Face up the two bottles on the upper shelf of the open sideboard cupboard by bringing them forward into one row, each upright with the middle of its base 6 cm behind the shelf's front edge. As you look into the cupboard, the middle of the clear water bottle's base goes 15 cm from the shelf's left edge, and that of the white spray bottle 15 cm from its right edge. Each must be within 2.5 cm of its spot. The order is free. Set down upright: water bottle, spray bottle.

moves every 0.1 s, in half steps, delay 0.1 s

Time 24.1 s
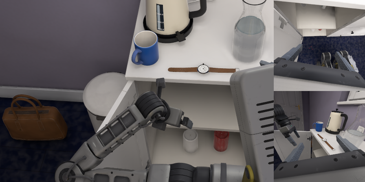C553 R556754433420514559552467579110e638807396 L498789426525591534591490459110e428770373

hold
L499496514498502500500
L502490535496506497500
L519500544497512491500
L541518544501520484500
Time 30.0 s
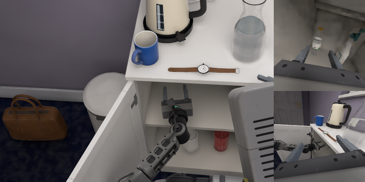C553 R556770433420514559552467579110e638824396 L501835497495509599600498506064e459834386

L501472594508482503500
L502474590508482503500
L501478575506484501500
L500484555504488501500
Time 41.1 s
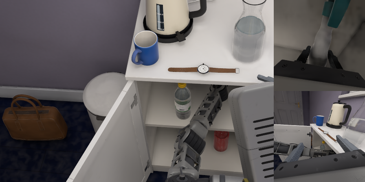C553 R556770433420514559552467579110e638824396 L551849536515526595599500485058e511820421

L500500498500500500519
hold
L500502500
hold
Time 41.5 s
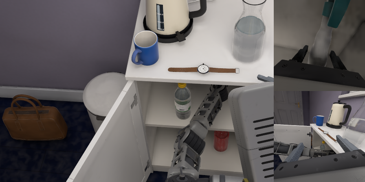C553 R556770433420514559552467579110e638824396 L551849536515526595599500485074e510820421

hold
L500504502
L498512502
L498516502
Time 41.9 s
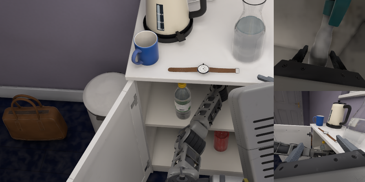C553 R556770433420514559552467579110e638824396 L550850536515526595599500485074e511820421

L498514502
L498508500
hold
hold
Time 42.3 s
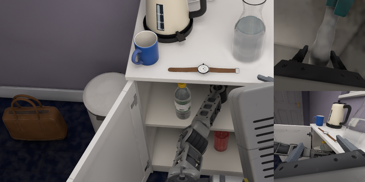C553 R556770433420514559552467579110e638824396 L550853536515526595599500485074e513820421

hold
L500500500500500500460
L500500500500500500460
L498500502500500500460
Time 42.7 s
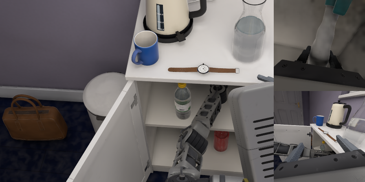C553 R556770433420514559552467579110e638824396 L550853536515526595599500484055e513820421

L498500502500500500490
L498496500500500500490
L499482496500500500490
L499474492
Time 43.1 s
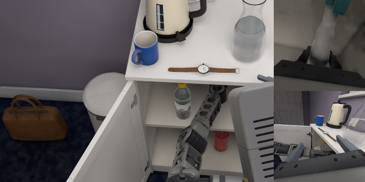C553 R556770433420514559552467579110e638824396 L550853536515526595599500485055e512820421

L503474494e489512494
L502484498
hold
hold
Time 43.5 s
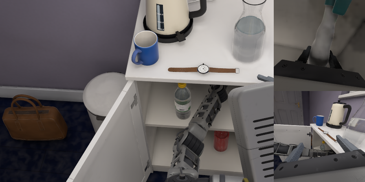C553 R556770433420514558552467579110e638824396 L550850535515527595599500484055e509822420

hold
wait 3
L500492498
hold
L500494500
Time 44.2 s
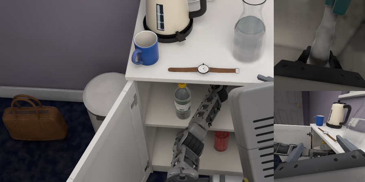C553 R556770433420514558552467579110e638824396 L550849535515526595599500484055e509822420

hold
hold
L496494477502500498500
L490494452
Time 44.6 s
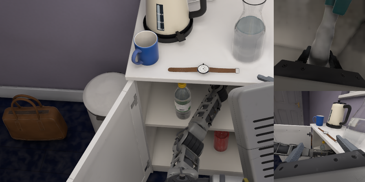C553 R556770433420514559552467579110e638824396 L550849535515526595599500484055e509822420

L485498426
L484494410
L481496401
L479496401
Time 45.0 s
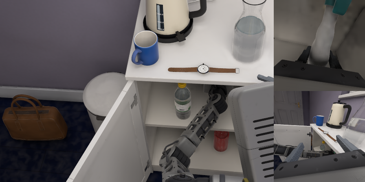C553 R556770433420514558552467579110e638824396 L547849520515526595599499484055e495833410

L480496399
L481496401e453530433
L483500412e463526436
L483506426e469518446
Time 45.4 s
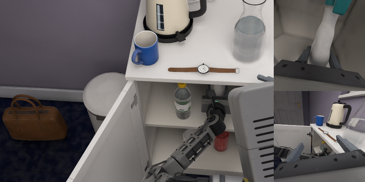C553 R556770433420514558552468579110e638824396 L543849498515526595599499484055e482841396

L490514454
L495518481
L499512496
hold
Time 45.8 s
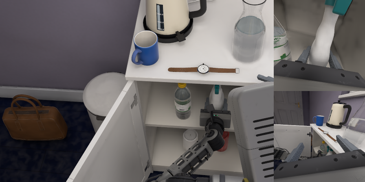C553 R556770433420514558552467579110e638824396 L541852487515526595599499484055e478844387

hold
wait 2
Le487488516
Le472474534
Le469468539
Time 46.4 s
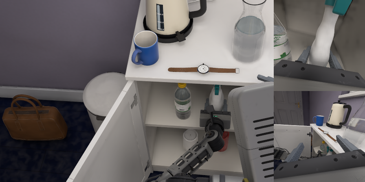C553 R556770433420514559552467579110e638824396 L541853487515526595599500484055e477843388

Le473466540
Le477464539
Le479464537
L500498500500500500540e483464538
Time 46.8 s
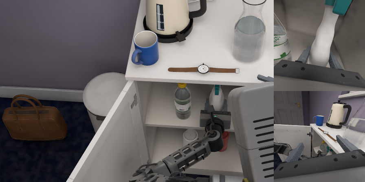C553 R556770433420514559552467579110e638824396 L541853487515526595599499484055e471835397

L498500500500500500540e489472528
L498498500500500500540
L498502498500500502525
L501500496
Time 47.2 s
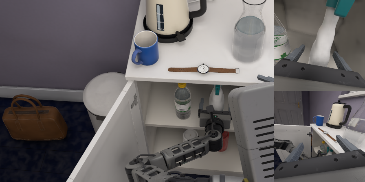C553 R556770433420514559552467579110e638824396 L541852487515526595599499485095e468830402

L497502481
L495502462
L489502439
L487502414
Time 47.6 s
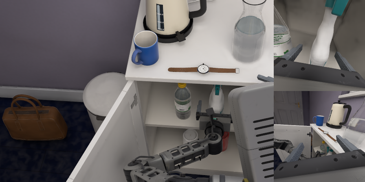C553 R556770433420514558552467579110e638824396 L540852482515526595599500485110e466830400

L485502404
L483502403
L486502418e473496469
L491500439e481490491
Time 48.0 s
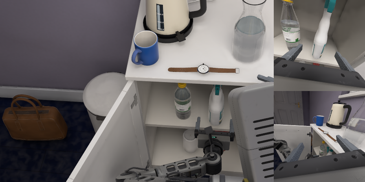C553 R556770433420514558552467579110e638824396 L537853462515526595599500484110e459831391

L494500466e490492500
L498500487e496496501
hold
hold
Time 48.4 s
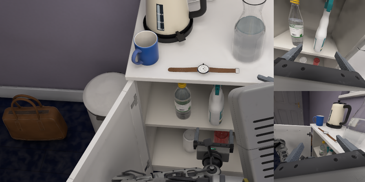C553 R556770433420514559552467579110e638824396 L535853453515526595599500484110e456830390

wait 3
L500502502
L500504502
hold
hold
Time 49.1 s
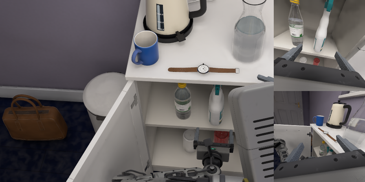C553 R556770433420514559552467579110e638824396 L535853454515526596599500485110e456830390

hold
hold
hold
hold
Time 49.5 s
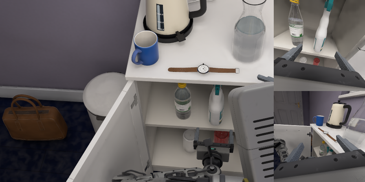C553 R556770433420514559552467579110e638824396 L535853453515526595599500484110e456830390

hold
hold
hold
hold
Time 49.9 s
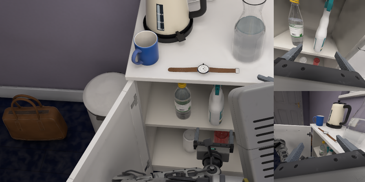C553 R556770433420514559552467579110e638824396 L535853453515526595599500484110e456830390

done
